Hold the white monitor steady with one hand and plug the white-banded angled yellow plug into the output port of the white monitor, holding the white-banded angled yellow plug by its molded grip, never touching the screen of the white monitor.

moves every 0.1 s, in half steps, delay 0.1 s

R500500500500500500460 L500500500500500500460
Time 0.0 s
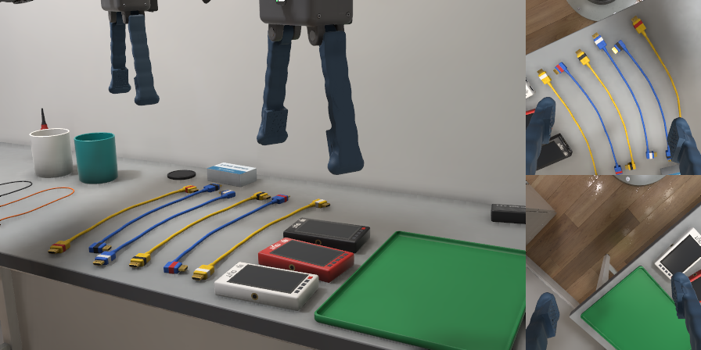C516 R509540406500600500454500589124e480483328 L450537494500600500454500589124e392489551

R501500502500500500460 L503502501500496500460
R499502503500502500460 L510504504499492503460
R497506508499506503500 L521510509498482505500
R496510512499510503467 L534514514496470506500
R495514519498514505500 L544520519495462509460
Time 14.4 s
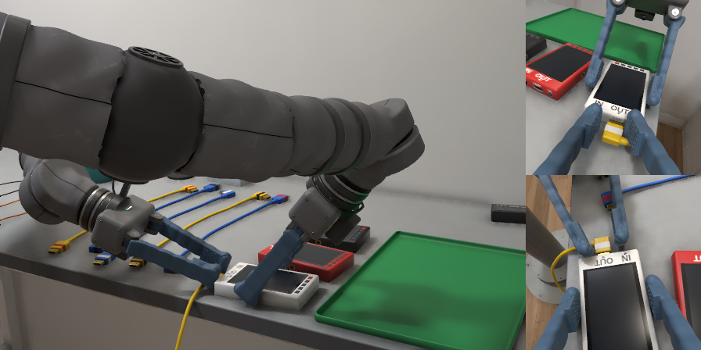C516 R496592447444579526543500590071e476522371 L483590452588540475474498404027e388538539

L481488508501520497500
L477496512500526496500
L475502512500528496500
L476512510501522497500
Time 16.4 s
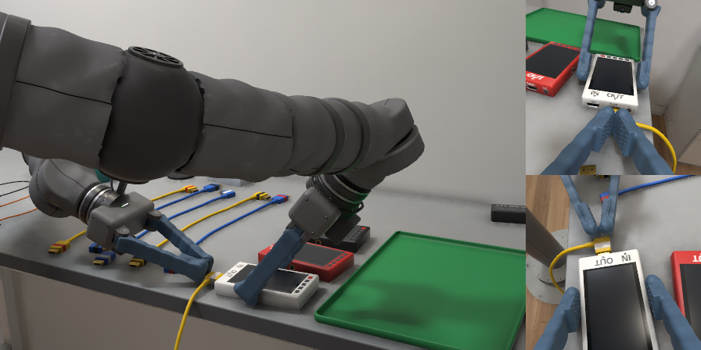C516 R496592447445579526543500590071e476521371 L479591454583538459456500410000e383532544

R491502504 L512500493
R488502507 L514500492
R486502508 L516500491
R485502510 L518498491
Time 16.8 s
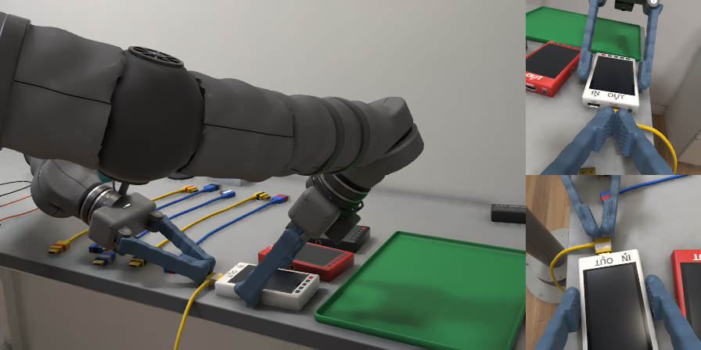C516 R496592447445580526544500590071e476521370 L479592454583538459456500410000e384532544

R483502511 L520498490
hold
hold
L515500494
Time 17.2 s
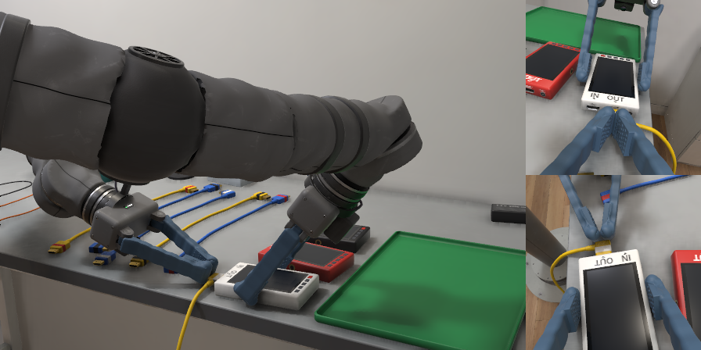C516 R496592447446580526544500590071e476521370 L480591453583538459456500410000e384532544

Le515502494
hold
hold
hold
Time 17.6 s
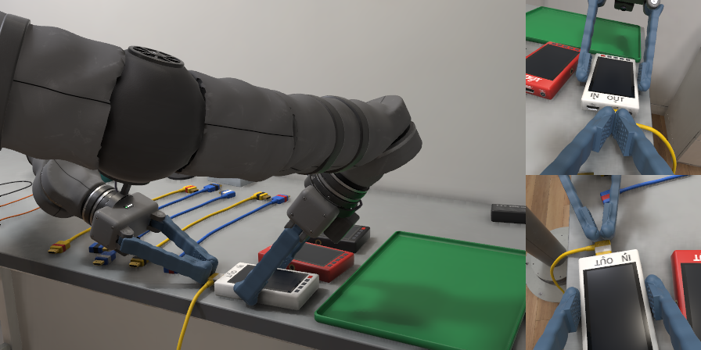C516 R496592447446580526544500590071e476521370 L480591453583538459456500410000e385532544

R487502510 L509500496
R492502507 L504500498
R496502506 L498500501
R499502503502500504511 L493500503
hold
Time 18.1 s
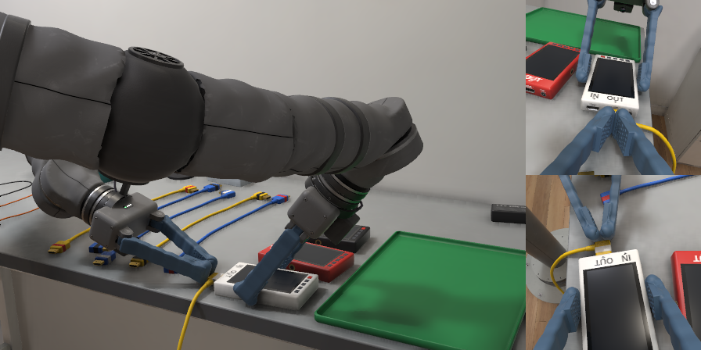C516 R496592447445579526543500590071e476522371 L479591453583538459456500410000e384532544

hold
hold
hold
hold
R500498500 L498496501500500500540
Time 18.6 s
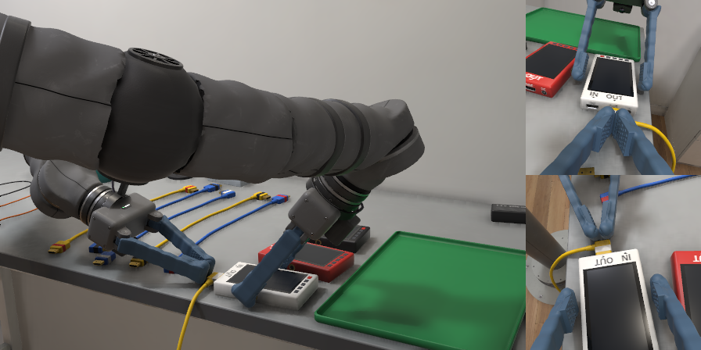C516 R496592447444579527544500590082e476522371 L479591453583538459456500410000e384532544

R500488500 L496486502500500500540
R502472499 L491470504500500500540
R504452498 L482446509500500500540
R507434497 L473424513500500500540
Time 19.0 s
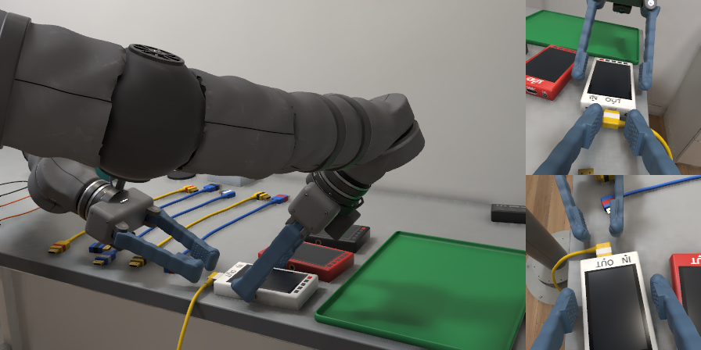C516 R496589447444579527544500590082e477520370 L477587454583538459456500410043e383530546

R520422490 L466410518500500500539
R534416482e512466493 L461408520
R547418477500500500500e507470506 L466424518
R552426474e503476518 L475444512
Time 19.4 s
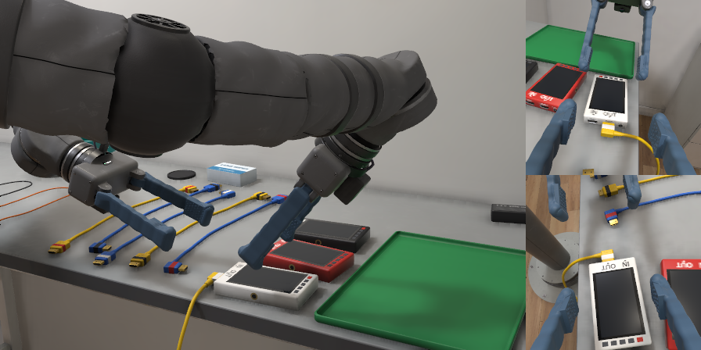C516 R501576445445579527544500590082e479514368 L472573457583538460456500410082e377520551

R545442477e500480522 L485468506
R533460485e499484520
R518478491
hold
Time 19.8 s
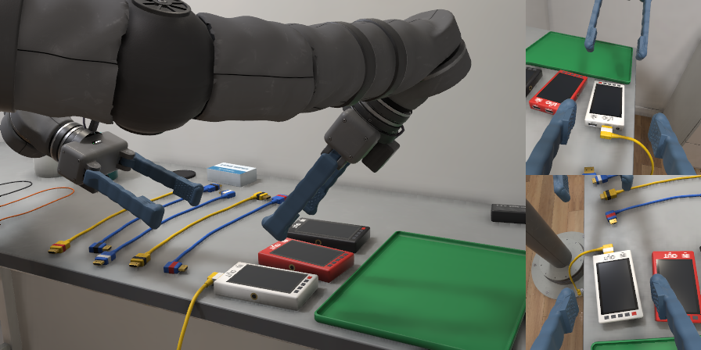C516 R507568442445579527544500590082e479512371 L470569458583538459456500410082e375517552

hold
hold
hold
hold
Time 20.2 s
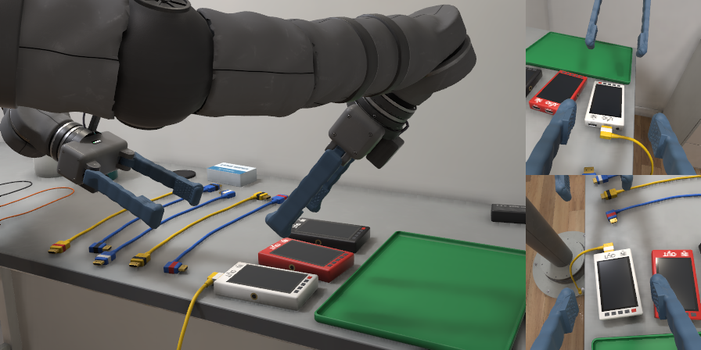C516 R507567441445579527544500590082e479511371 L470569458583538459456500410082e375517552

hold
hold
hold
hold
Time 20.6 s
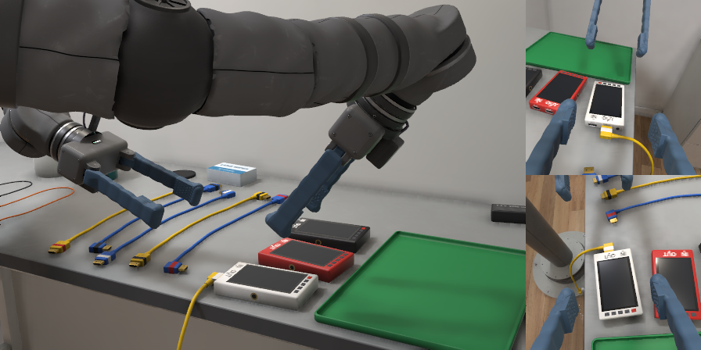C516 R507567441445579527544500590082e479511371 L470569458583538459456500410082e375517552

done
